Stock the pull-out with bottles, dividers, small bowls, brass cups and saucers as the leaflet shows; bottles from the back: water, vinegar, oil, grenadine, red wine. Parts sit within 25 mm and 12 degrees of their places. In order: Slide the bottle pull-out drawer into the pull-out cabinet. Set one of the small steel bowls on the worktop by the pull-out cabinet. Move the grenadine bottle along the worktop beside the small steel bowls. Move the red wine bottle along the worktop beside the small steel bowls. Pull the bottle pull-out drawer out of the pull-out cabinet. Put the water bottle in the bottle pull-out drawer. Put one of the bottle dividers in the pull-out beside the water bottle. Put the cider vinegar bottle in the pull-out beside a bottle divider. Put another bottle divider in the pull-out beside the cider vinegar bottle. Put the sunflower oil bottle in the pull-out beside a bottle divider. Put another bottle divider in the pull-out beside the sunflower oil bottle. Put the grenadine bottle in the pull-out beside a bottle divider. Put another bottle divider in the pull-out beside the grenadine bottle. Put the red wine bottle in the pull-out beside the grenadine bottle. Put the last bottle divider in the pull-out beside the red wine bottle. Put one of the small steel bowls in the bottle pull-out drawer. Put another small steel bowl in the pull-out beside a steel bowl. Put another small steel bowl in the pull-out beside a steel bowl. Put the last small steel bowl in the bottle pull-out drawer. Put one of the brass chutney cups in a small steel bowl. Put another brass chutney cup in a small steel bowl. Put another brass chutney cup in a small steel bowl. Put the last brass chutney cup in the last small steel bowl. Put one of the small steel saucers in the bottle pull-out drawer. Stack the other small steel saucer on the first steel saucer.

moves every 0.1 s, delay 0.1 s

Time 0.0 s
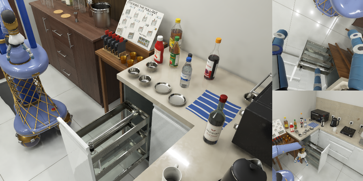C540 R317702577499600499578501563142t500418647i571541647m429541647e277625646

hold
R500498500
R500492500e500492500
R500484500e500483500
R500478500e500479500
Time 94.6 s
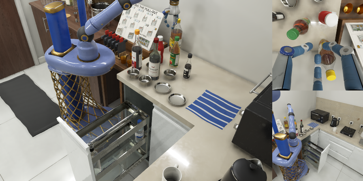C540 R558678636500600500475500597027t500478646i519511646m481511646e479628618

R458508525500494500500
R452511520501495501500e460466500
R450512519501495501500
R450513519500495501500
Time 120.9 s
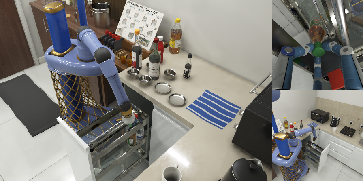C540 R490811523511597520526478594025t500482645i518510646m481511646e453679536

Rt500499500i499500500m501500500
Ri501500500m499500500
Rt500498500i501500500
Rt500497500i501500499m499500499
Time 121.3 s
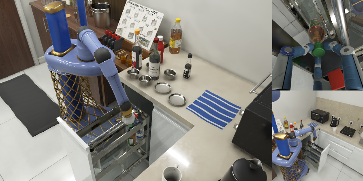C540 R490811523512597520526478594029t500481645i521512647m479513647e453679535

Rt500496500i502500499m498500499
Rt500495500i503501499m497501499
Rt500495500i503501500m498501500
Rt500495501
Rt500494501
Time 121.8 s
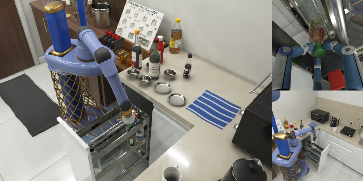C540 R490811523512597520526478594032t500479644i521511645m476514646e453679536

Ri504503501
Rt500494501
Ri505504502
Ri505505502m501499500
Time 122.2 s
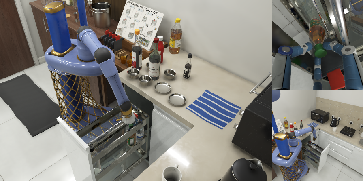C540 R490811523511597520526478594033t500478645i521511645m476514646e453679536

hold
R500497497i505505502
R500493496t500494501i506505502
R499484494i506505501e501486502
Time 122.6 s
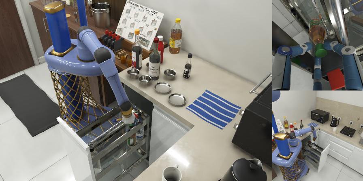C540 R490810523512597520526478594038t500475645i524514647m476514647e452678535

R498474494i502501500e500477503
R497465495500499501500t500501501i495497499m504497500e498469504
R498457496499501502500t500502501e497463506
R501453501499504502500t500503501i495496500e499458511
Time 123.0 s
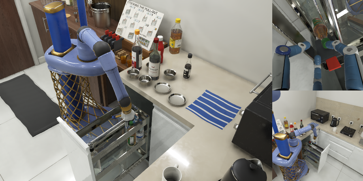C540 R489798520511598519526479594038t500472646i524515647m478512647e452669537

R505451508500506503500t500504500i496497500
R509449513500508503500t500502499i497498499m503498499
R512449517500509503500t500509497i489494495m511494495
R513450519501510503500t500501500i497499499m502499499
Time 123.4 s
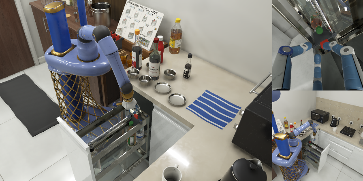C540 R491776524510598516536481591028t500476646i519511646m482510646e453650544

R513450519501511503500t500506498i493496497m506497497
R513449520501511503500t500498502i505502503m494504503
R513449520501510503500i505502502
R513449520501511503500i505503502
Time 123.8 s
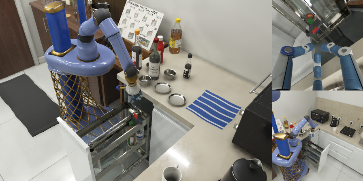C540 R498751534508599514553483583024t500479646i517510646m483510646e454628561

R513450519501511502500t500499500m498501501
R513450520501511502500
R513449520501511503500
R514449520500510503500
